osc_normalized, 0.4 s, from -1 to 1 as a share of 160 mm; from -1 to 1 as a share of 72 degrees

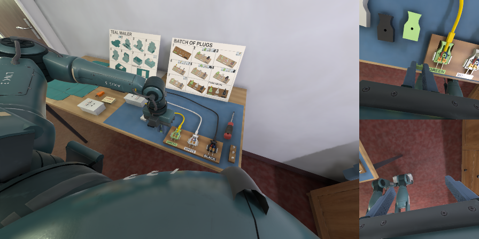R 328 -350 201, 0 0 -100, 0 -100 0, 110. L 358 223 59, 0 0 -100, 0 -100 0, 14. Base. Head 23 49. Camera 101 31 481, 61 26 -75, 39 -92 0

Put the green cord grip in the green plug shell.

[0.000, 0.000, 0.000, 0.000, 0.000, 0.000, -1.00, 0.253, -0.285, -0.042, 0.000, -0.001, 0.008, 0.99, 0.000, 0.000, 0.000, 0.000, 0.000]
